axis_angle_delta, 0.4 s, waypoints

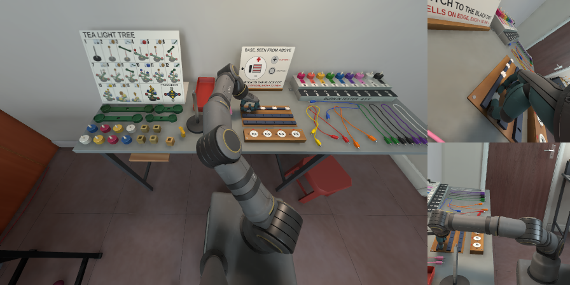R 525 46 3, -4 -6 -100, 13 -99 5, 9, tips 14 24 91, 15 53 92, 6 36 55. Base. Camera 11 166 478, 56 5 -83, 9 -100 0

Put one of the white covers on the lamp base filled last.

position: -2.6 -0.2 2.7; gripper: 0.0; thumb: 0.1 0.4 -0.2; index: 0.1 -0.5 -0.2; middle: 0.0 0.1 -0.1
base: 0.0 0.1 0.0
